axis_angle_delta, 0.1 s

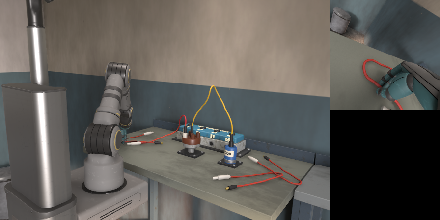R 453 345 12, 0 0 -100, 68 73 0, 4, tips 13 30 105, 18 47 106, 3 47 105. Base. Camera -480 -706 463, 76 62 -19, 64 -77 1

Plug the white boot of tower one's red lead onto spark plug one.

position: 0.0 -0.1 1.7; gripper: 0.1; thumb: 0.0 0.2 0.0; index: 0.0 -0.1 0.0; middle: 0.1 -0.1 0.0
base: 0.0 0.0 0.0
